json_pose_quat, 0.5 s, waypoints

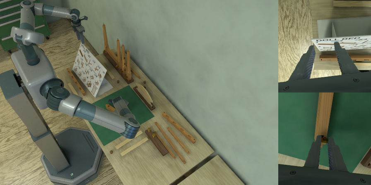R 488 -235 838, 23 8 -97, 92 32 24, 17. L 501 482 1080, 1 0 -100, 14 -99 0, 48. Base. Camera 5 -1095 2448, 35 49 -80, 83 -56 2
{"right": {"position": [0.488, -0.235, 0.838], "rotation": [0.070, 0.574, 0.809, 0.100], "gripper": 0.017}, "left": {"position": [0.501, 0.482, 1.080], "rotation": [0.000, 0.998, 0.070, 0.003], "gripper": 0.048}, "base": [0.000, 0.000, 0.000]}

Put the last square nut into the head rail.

{"right": {"position": [0.488, -0.237, 0.833], "rotation": [0.070, 0.574, 0.810, 0.101], "gripper": 0.000}, "left": {"position": [0.501, 0.481, 1.080]}}
